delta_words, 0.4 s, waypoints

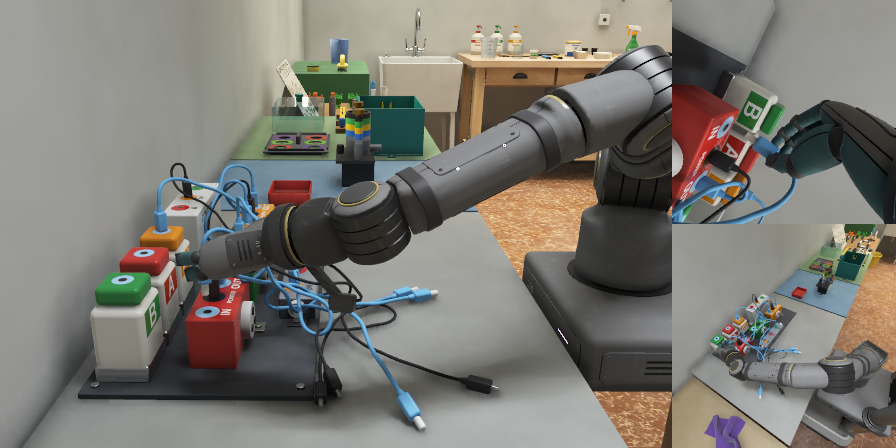R -145 276 656, -46 37 81, -87 -1 -50, 7, tips 13 30 105, 19 52 106, 4 48 106. Base. Camera 415, 0 33 94, 100 0 0

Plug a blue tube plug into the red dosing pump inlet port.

R left 2 down 5 away 1 tipaway 1 cw 1 tipleft 1 close 7t501516494i499490497m500494498 B500500500
